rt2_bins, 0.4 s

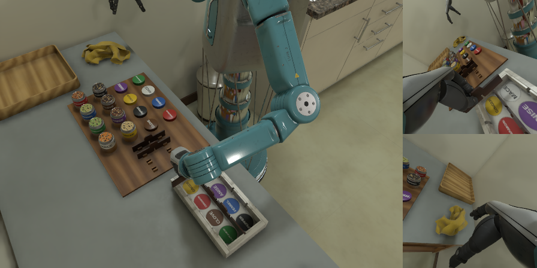R 429 -228 210, 0 0 -100, 100 0 0, 96, tips 15 -12 123, 21 106 124, 4 106 125. L 262 500 97, 1 0 -100, -49 87 -1, 0, tips 15 -39 124, 21 -53 125, 4 -53 125. Base. Camera 266 938 841, -7 -61 -79, -99 12 0

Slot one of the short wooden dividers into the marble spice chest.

0 128 128 128 128 128 128 0 128 128 128 128 128 128 128 128 128 81 187 128 128 128 128 255 128 128 128 128 128 128 128 128 128 128 128 128
